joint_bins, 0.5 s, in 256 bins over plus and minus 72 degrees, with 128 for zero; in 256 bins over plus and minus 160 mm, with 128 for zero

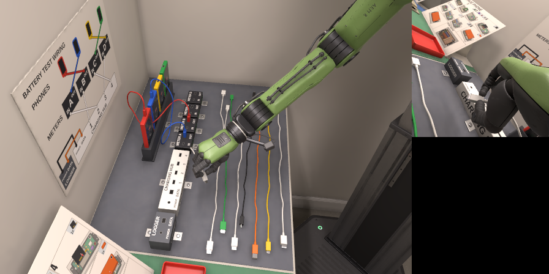R joints -14 25 83 -8 19, 459 -354 78, 42 -14 -90, 91 1 42, 2, tips 18 34 106, 19 57 108, 7 45 64, -10 42 57. Torso joints 918. Base. Camera 794 96 824, -42 -54 -73, -79 61 0

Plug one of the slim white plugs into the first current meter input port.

128 127 126 129 127 0 128 128 128 128 128 128 128 128 128 128 128 128 114 128 128 128
